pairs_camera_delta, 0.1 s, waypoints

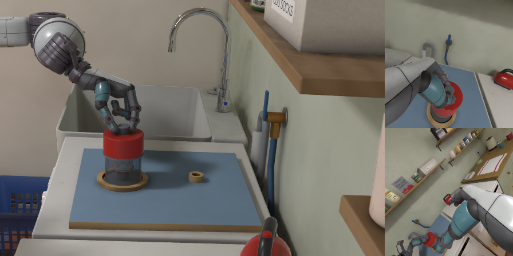R -534 -136 1262, 73 16 67, 59 35 -73, 119, tips 21 -14 152, 30 130 154, 6 130 155. L -171 -6 1586, 25 91 -33, -89 9 -44, 13, tips 22 -34 153, 23 -79 155, 9 -55 79. Camera 1561, 7 -94 -34

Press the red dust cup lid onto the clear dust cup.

R: position x=+0 y=+0 z=+0 | L: position x=+2 y=+2 z=+3 rotation rx=-0.1 ry=+0.3 rz=+0.0 grip=-12 thumb thumb_x=+1 thumb_y=-7 thumb_z=-2 index index_x=+1 index_y=+8 index_z=-2 middle middle_x=+0 middle_y=+0 middle_z=+0
